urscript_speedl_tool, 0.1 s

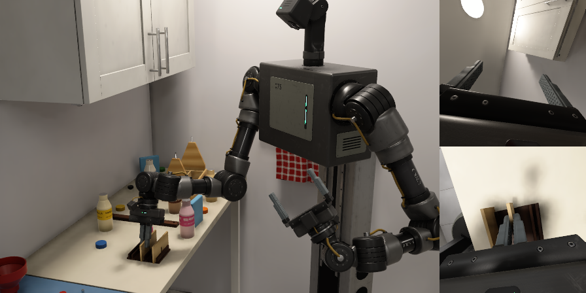R -263 767 1482, -9 95 -30, -96 0 28, 5. L 180 444 1166, -52 -77 39, -76 62 21, 110. Base. Camera 824, 0 28 96, 100 1 0

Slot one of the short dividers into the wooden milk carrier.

speedl(in_tool([0.002, 0.001, -0.027, 0.00, 0.00, 0.00]), a=5) # right
rq_move(254) # right
speedl(in_tool([0.000, 0.000, 0.000, 0.00, 0.00, 0.00]), a=5) # left
rq_move(0) # left
set_base([0.000, 0.000, 0.00])
